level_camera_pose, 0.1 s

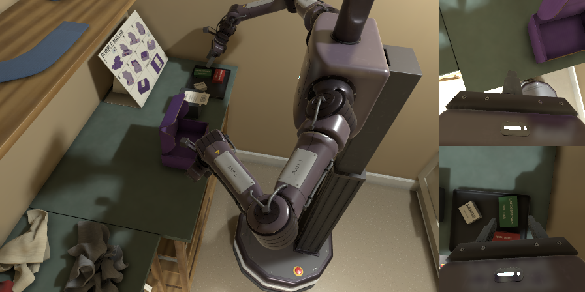R -19 940 1414, -43 90 0, 1 0 100, 69. L -61 898 654, -36 91 22, 52 0 85, 0. Base. Camera 1823, 3 75 66, 100 -4 0
R495735604457590500501500600069 L485724414464591522552500585000 B500500500

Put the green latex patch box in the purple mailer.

R494738603457590500501501600069
